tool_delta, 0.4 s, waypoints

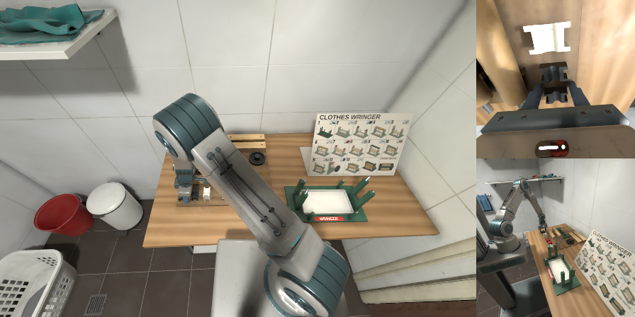R -225 761 396, -17 98 0, 3 0 -100, 54. Base. Camera 1567, 0 78 62, 100 0 0

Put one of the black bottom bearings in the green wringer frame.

R500500500500501500450 B500500500
